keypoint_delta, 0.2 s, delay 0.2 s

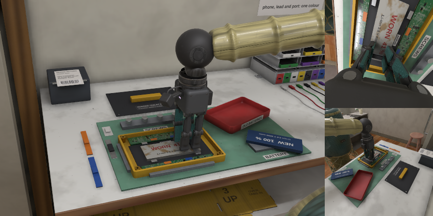R 83 474 731, 0 100 0, -34 0 94, 29. Camera 513, 2 47 88, 100 -5 0

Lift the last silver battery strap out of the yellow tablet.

R499495500498499507503499493
